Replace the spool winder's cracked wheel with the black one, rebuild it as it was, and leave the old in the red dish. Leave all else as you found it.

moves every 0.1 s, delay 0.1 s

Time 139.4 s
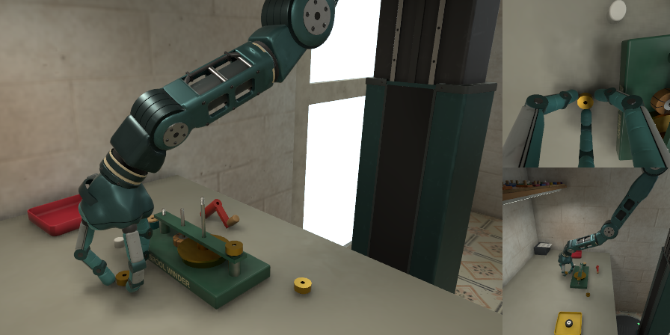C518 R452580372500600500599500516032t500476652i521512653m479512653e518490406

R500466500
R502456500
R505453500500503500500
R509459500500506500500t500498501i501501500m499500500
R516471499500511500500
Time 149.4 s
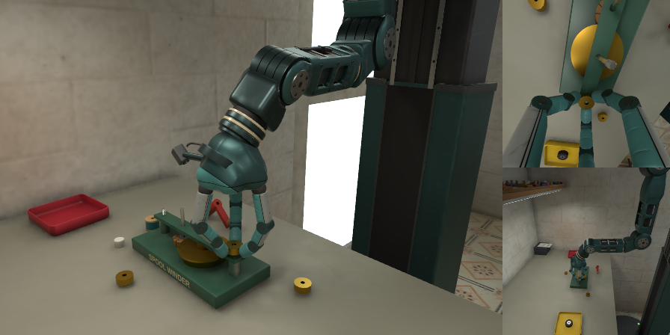C518 R494567369500600500581500559021t500481652i516509652m485509652e552499428

R500498501500518500500t500499500i501501500m499501500
R500499500500535500500t500498500i502501500m499501500
R500500500500546500500t500498500i502501500m498501500
R500500499500554500500t500497500i503502500m497501500
R500499499500561500500i502501500
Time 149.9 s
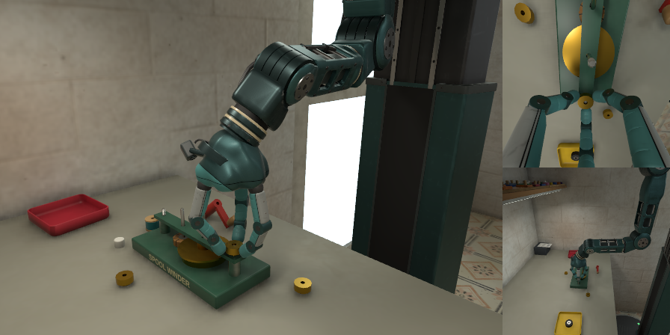C518 R494566370501600500600499505027t500478653i519511652m482511652e548499424

R499499498500563501500
R499500498500563500500t500506500i496498500m504498500
R500500499500563500500t500506500
R500500500501555499500t500506500
R500501500501532499500t500501499i496498500m504497500
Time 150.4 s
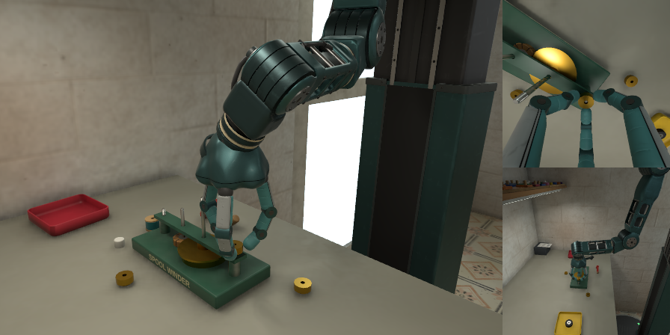C518 R494566369499600499559500419023t500480653i517510652m483510653e539496409

R500501500501501499500t500504498i498499499m502499499
R501501500500469500500t500507497i493496497m506497497
R501501500500447500500t500509497i492495496m507496496
R501501500500438500500i491495496m508496496
R501500500500436500500i491494495m509495495
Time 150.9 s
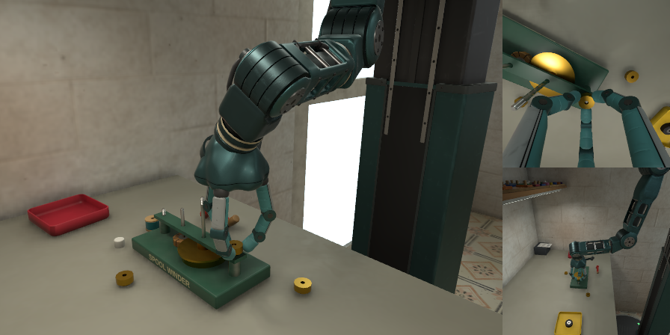C518 R493566369500600500587500451020t500482653i517510652m485509652e543498416

R501500501499436500500t500509496i489494494m510495495
R501500501499438500500
R501500501499446501500
R501500501499452501500
R500500501499463500500t500505498i494496497m506497497
